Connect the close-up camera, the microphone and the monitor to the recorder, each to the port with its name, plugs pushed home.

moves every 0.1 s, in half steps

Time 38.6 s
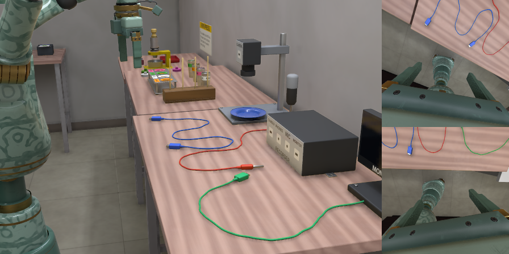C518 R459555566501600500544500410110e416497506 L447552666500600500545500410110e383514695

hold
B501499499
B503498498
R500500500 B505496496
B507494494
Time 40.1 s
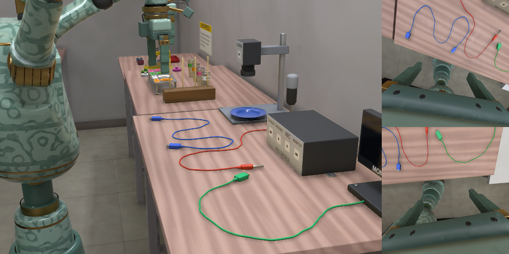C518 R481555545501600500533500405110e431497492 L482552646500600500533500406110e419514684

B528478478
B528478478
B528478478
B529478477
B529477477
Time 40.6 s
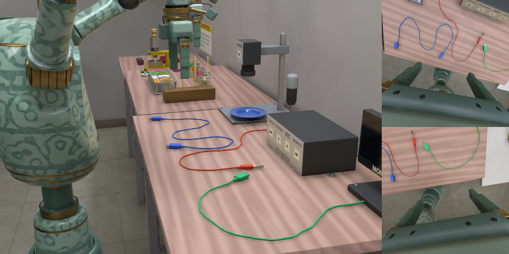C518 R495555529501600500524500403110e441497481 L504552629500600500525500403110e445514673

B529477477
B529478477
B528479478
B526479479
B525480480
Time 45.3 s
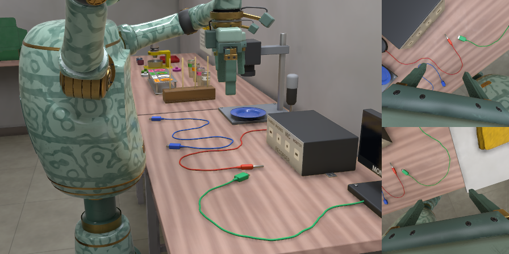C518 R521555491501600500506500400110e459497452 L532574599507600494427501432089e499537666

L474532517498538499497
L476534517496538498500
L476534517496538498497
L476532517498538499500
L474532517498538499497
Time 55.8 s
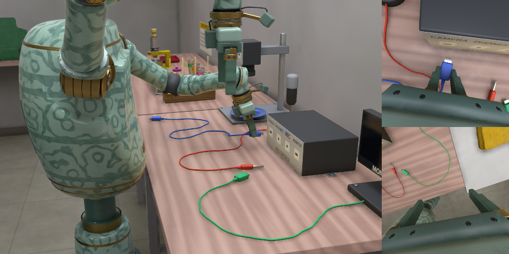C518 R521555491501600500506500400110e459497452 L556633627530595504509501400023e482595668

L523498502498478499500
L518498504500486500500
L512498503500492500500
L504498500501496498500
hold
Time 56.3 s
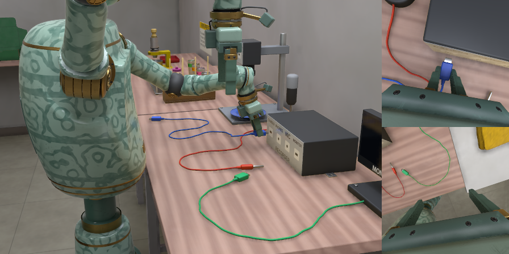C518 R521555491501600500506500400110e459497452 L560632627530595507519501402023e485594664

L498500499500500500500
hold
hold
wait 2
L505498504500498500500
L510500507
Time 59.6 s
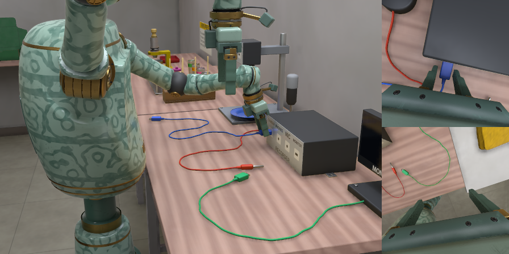C518 R521555491501600500506500400110e459497452 L564632629529595506520500402037e488593662

L492484498
L487472496501502498500
L481466489
L474476470500504500500
L470490448500506500500
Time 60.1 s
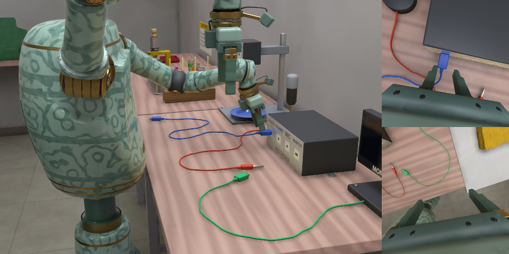C518 R521555491501600500506500400110e459497452 L560626624530595506518500402037e488592664

L467506426500506500500
L464520414500508500500
L464524409500508500500e505528453
L462524408500506500497
L462524408500506500497
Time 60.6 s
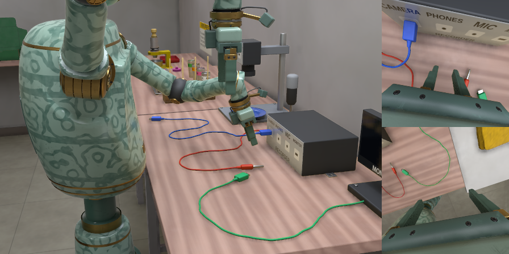C518 R521555491501600500506500400110e459497452 L550631601531595504512501401034e489598654

L464522409499508502500
L468520418499508502500
L472518433
L479512452500502500500
L485506471500502500500
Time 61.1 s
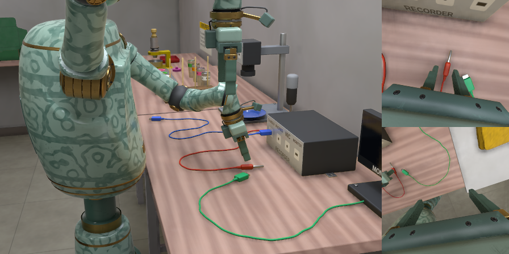C518 R521555491501600500506500400110e459497452 L543636583531595503507501400034e490601642

L494502486
hold
hold
hold
hold
L501508503498502499497
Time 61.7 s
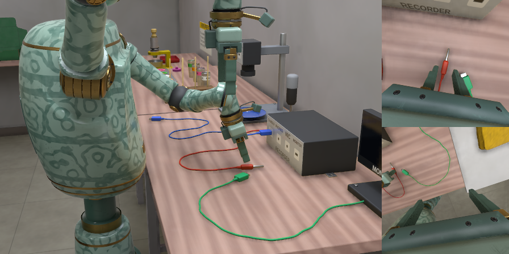C518 R521555491501600500506500400110e459497452 L542636581531595502507500400033e490602640

L503520504498502499496
L505528503
L504532500
L503528499
L502518501
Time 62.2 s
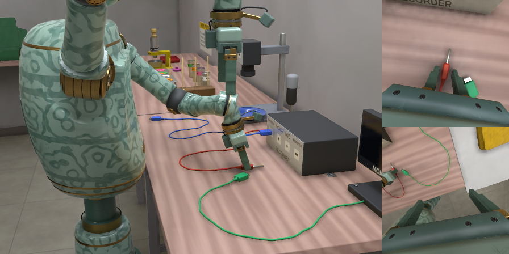C518 R521555491501600500506500400110e459497452 L544644582531595502506500400030e488604640

L501508503
hold
hold
L500498500500500500469
hold
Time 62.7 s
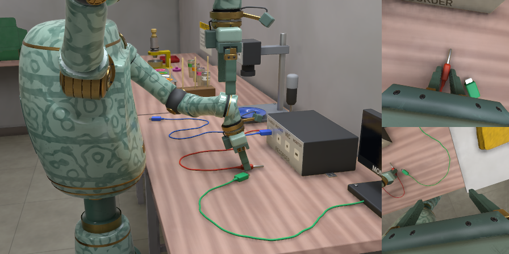C518 R521555491501600500506500400110e459497452 L544645582531595502506500400015e488604641

hold
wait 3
L502492501
L505482503500498500500
L514472507500494500500
L523464513500492500500
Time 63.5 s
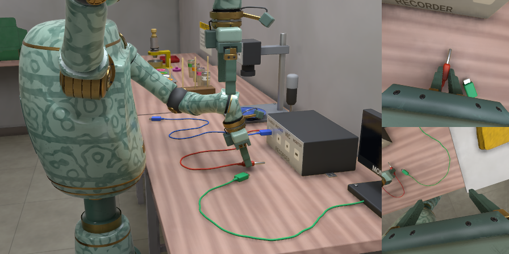C518 R521555491501600500506500400110e459497452 L546641583531595502508500400014e489603640

L534462521502492501500
L542464527503490499500
L544472528501490498500
L542480523500492500500
L537486516500494500500
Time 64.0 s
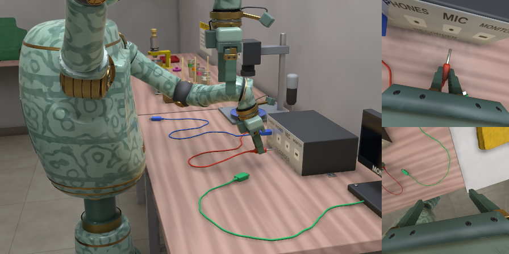C518 R521555491501600500506500400110e459497452 L556633589530595506516501401014e494596640

L529492509500494500500
L519496507
L512500503501498498500
hold
hold
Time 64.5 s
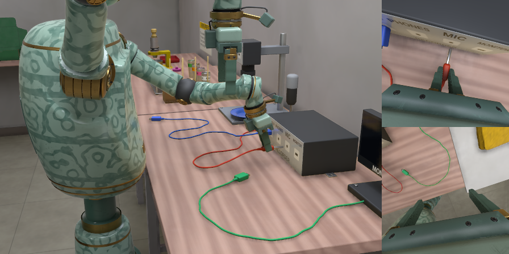C518 R521555491501600500506500400110e459497452 L561632591530595507519501402014e496594638

hold
hold
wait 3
L505498504499500502500
L511498505
L512498503
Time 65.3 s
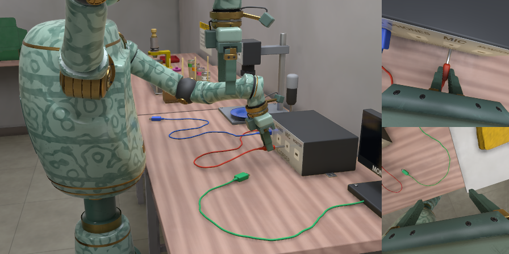C518 R521555491501600500506500400110e459497452 L563632591529595507519501402014e497594638

L512500503
L514500502
L516498503
L512498503
hold
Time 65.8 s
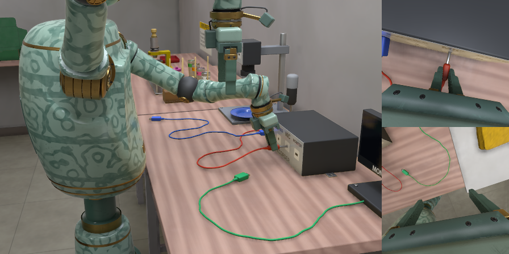C518 R521555491501600500506500400110e459497452 L566632592529595507519501402014e498592637

hold
hold
L508498502
L520498505499500497500
L526500506500500496500
L530498508
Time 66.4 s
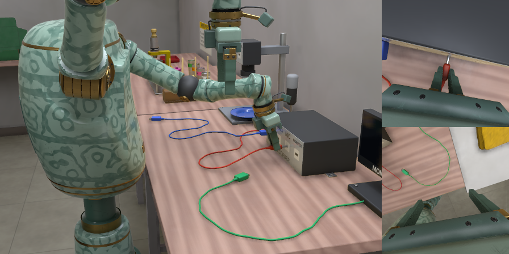C518 R520555491501600500506500400110e459497452 L569632593530595506519500402014e499591636

L532498507501500494500
L536498508
L541498511502500492500
L542500509
hold
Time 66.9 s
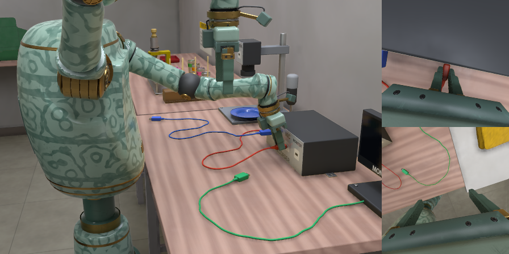C518 R520555491501600500506500400110e459497452 L573632593530595507520501402014e500589633

L523498507
hold
hold
L518498504501500494500
L510498503499500497500
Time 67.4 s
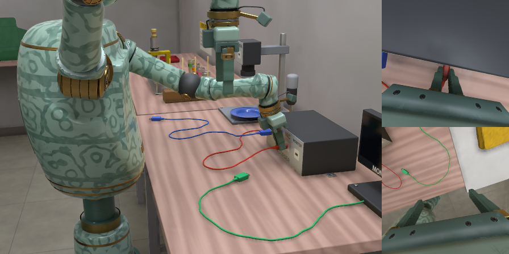C518 R520555491501600500506500400110e459497452 L573632593530595507520501402014e500589633

L504498502500500500500
L497498501499500502500
hold
hold
L497498501
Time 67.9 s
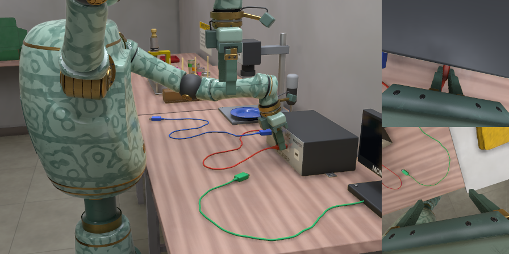C518 R521555491501600500506500400110e459497452 L573632593530595506519501402014e500589634

hold
L497498501499500502516
hold
hold
L498500499
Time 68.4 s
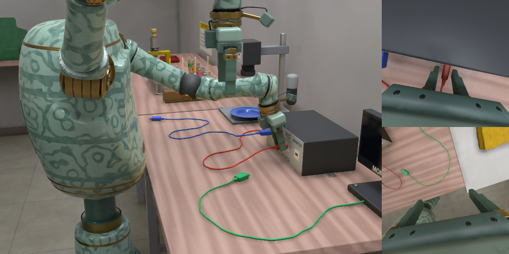C518 R521555491501600500506500400110e459497452 L573632594529595506520500402030e500589634

hold
L496494498
L492486498500498500500
L487474498500494500500
L481468493500490500500
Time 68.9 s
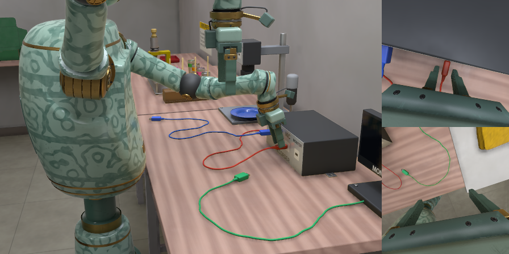C518 R521555491501600500506500400110e459497452 L571628593529595507523500403030e500589634

L469474481500486500500
L456486468500482500504
L445504453500480500500
L436516443500478500507
L432524438500476500500
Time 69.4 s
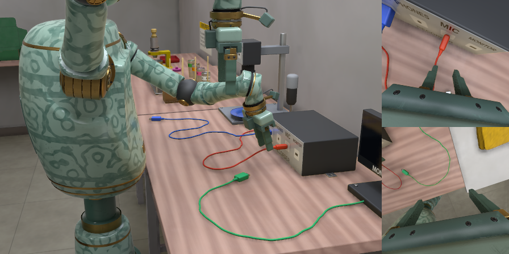C518 R521555491501600500506500400110e459497452 L557628582528595512540500408037e498593630

L433524437500474500503
L433524437502474501500
L432524438502476501500
L439522446500478500500
L450518456500482500503
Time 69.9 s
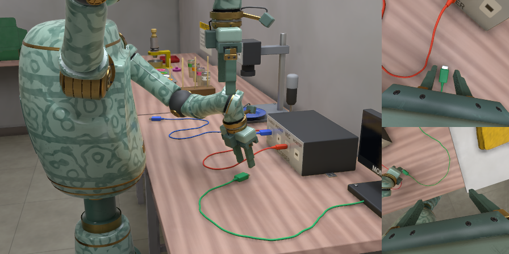C518 R521555491501600500506500400110e459497452 L540635566525595519559500419043e493600618

L466512468500488500500
L480506482500492500500
L490502493
hold
L500500500
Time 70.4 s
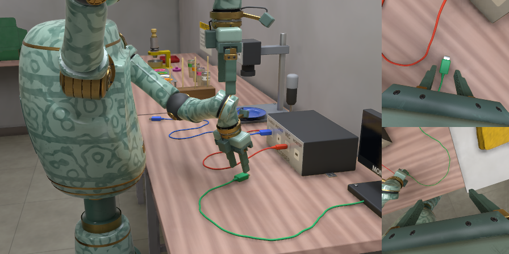C518 R521555491501600500506500400110e459497452 L536636562524595520563500422043e491601613

hold
hold
hold
L499508502500500500497
L500518504500500500495
L502528505
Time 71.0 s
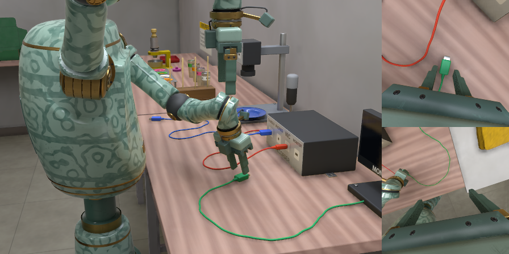C518 R521555491501600500506500400110e459497452 L536638562524595520563501422038e490602614

L505532504
L503528504
L501518503
L500508500
hold
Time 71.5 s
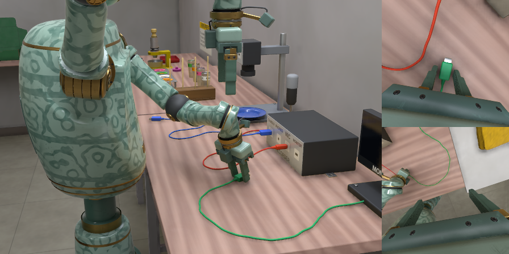C518 R521555491501600500506500400110e459497452 L537644563524595520563501422038e490603615

hold
L499498502500502500462
hold
L500500500500500500500
hold
hold
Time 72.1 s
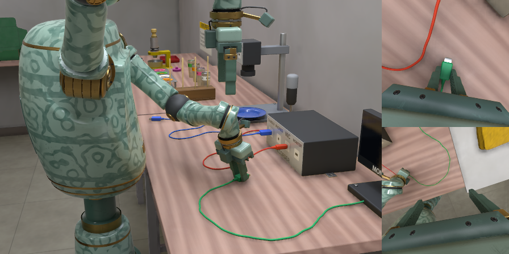C518 R521555491501600500506500400110e459497452 L537644563524595520562501422023e490603615

hold
L502492501500504500500
L505484503500508500500
L516474508500514500500
L530466512500518500500
L550466520500522500500
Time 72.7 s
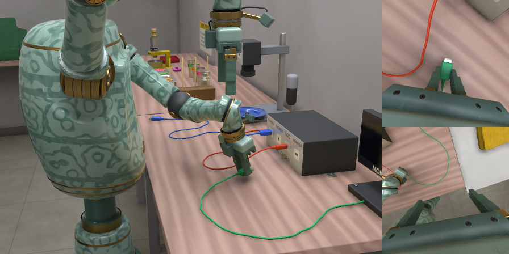C518 R521555491501600500506500400110e459497452 L541639564526595517554501416023e492600617

L567472526498526499500
L581476530498526499500
L586478533500526500500
L580482527500526500500
L567486521499524497500
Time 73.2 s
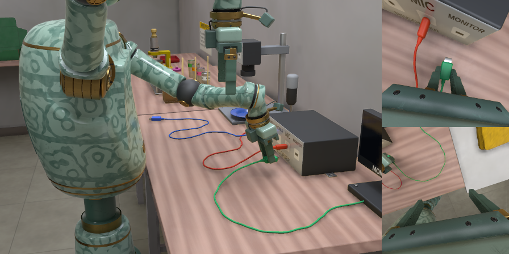C518 R521555491501600500506500400110e459497452 L562633572528595511533501406023e500590620

L549490514499520497500
L532496511501516498500
L518498504500510500500
L511500501500506500500
hold
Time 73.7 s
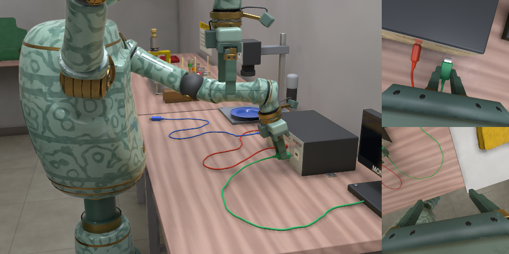C518 R521555491501600500506500400110e459497452 L570632574530595507520501402023e502586620

hold
hold
hold
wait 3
L504498502
L508498502
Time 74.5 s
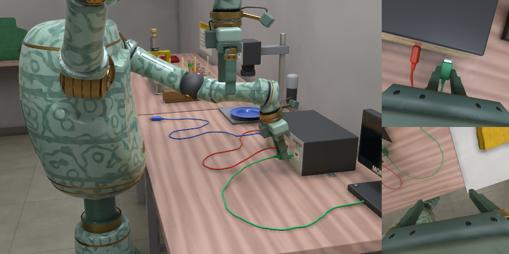C518 R521555491501600500506500400110e459497452 L571632575530595507520501402023e502586620

L510498503
L512498503
L514498502499502497500
L516498503
L518498504
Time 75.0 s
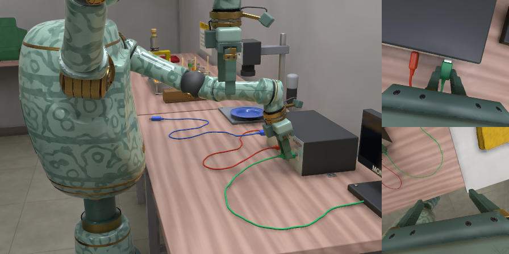C518 R520555491501600500506500400110e459497452 L574632575530595506519500402023e503584619

L522498506502500496500
L526498506502500492500
L528498507
L528498507
L526498506502500492500
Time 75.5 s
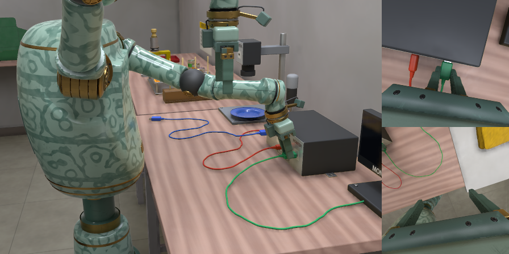C518 R519555491501600500506500400110e459497452 L575632575530595506519501402023e503582617

hold
hold
L523498507
L525498508500500491500
L527498509
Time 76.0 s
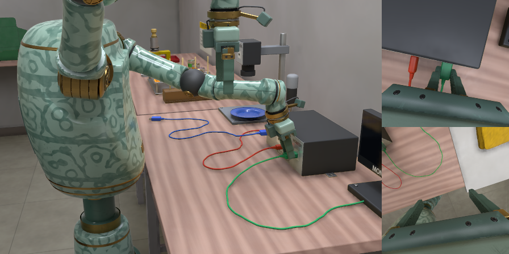C518 R519555491501600500506500400110e459497452 L576632575531595507519500402023e503582617

L527498509
hold
hold
L519498507501500494500
L511498505502500496500
L503498504500500500500
